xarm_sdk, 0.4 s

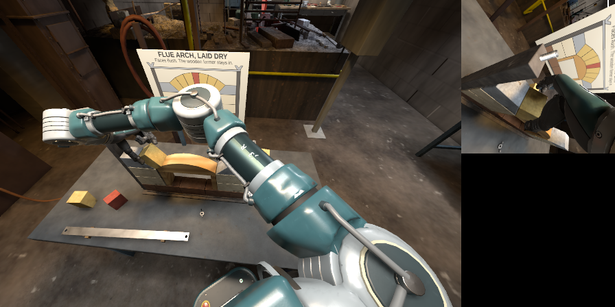R 598 47 270, -24 -36 -90, 84 -54 -1, 79, tips 15 0 124, 24 93 126, 6 93 126, -10 40 60, -22 40 54. Base. Camera 124 -38 682, 58 -32 -75, -48 -88 0
arm.set_servo_cartesian([598.2, 47.2, 270.0, -179.3, 25.8, 57.3])
arm.set_gripper_position(695)
arm.move_thumb(15.0, -0.4, 124.5)
arm.move_index(24.1, 93.4, 125.9)
arm.move_middle(6.3, 92.9, 125.7)
arm.move_ring(-9.6, 39.9, 60.3)
arm.move_little(-21.6, 39.7, 54.0)
base.move(0.0, 0.0, 0.0)

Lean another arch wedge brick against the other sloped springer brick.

arm.set_servo_cartesian([588.0, 19.5, 353.8, -179.4, 21.9, 71.4])
arm.set_gripper_position(721)
arm.move_thumb(15.0, -1.5, 124.3)
arm.move_index(24.0, 95.8, 125.7)
arm.move_middle(6.3, 94.5, 125.7)
arm.move_ring(-9.6, 40.0, 63.5)
arm.move_little(-21.4, 39.4, 59.3)
base.move(-0.1, 0.1, 0.0)
